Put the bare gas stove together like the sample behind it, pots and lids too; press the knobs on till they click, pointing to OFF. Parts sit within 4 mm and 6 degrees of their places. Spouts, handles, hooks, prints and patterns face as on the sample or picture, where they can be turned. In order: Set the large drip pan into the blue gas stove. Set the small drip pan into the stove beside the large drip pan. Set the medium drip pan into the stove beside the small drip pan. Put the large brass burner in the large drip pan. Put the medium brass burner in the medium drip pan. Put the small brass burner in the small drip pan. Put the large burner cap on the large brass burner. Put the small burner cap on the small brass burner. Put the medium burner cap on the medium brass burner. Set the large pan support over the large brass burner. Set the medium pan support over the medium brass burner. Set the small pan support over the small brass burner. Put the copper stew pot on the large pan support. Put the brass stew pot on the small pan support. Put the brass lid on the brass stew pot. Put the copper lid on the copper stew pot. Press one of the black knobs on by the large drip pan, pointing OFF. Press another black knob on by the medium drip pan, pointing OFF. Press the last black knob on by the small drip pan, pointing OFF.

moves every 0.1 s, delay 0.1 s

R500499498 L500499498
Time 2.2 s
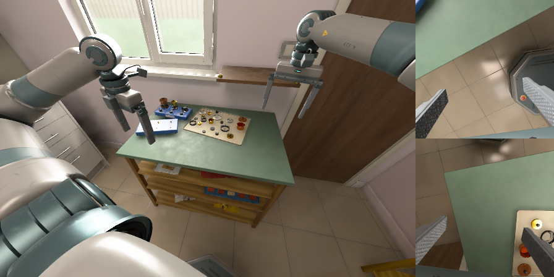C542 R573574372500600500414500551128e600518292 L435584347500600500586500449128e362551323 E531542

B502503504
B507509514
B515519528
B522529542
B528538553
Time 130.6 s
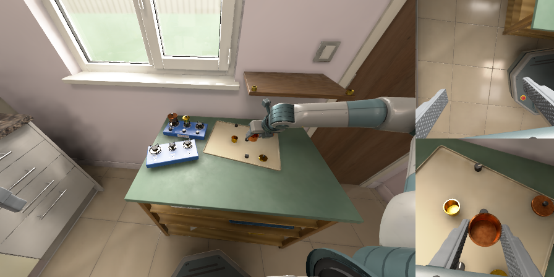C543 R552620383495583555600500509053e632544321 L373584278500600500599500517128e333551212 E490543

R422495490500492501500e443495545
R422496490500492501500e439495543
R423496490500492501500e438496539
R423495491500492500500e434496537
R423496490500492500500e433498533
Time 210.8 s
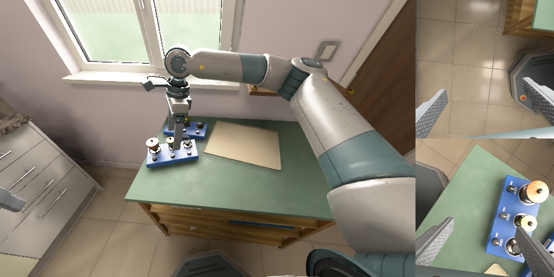C543 R466591346479597492465500594114e565536349 L373583278500600500599500517128e333551212 E490543

hold
hold
hold
hold
hold
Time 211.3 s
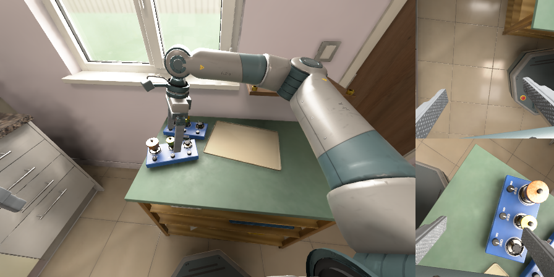C543 R466591346479598492465501594128e564536349 L373583278500600500599500517128e333551212 E490543

hold
hold
hold
hold
hold
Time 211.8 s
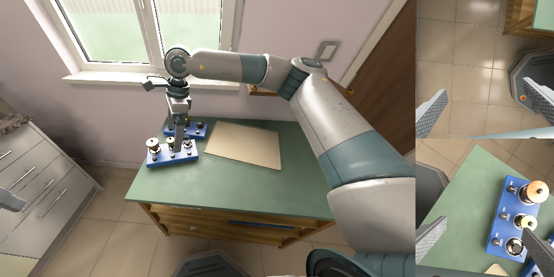C543 R466591346479598492465500594128e564536349 L373583278500600500599500517128e333551212 E490543

done
